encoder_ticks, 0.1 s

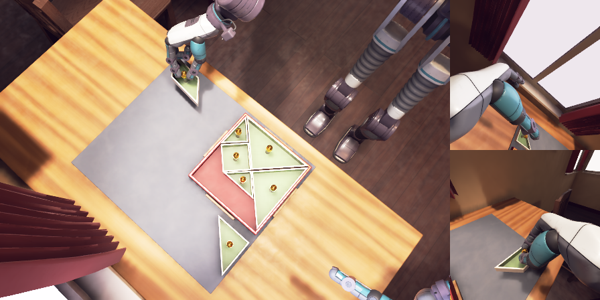R joints -2 64 4 133 18 -80 114, 540 -459 111, 42 19 -89, 42 -91 0, 2, tips 21 41 153, 24 72 155, 9 54 81. L joints 67 50 -47 114 -138 54 -61, 785 125 315, 37 -83 -42, -82 -50 26, 119, tips 21 14 152, 30 -130 154, 6 -130 154. Torso joints 516. Camera 809 -103 977, -19 -15 -97, -64 77 1
2029,2779,2088,3563,2252,1143,3340,2,21,41,153,24,72,155,9,54,81,2810,2621,1517,3348,473,2664,1353,119,21,14,152,30,-130,154,6,-130,154,516

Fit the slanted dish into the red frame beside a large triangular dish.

2142,2762,2027,3581,2271,1074,3315,0,22,48,151,25,65,153,9,54,80,2811,2621,1517,3347,474,2665,1353,119,21,13,152,30,-130,154,6,-130,154,516
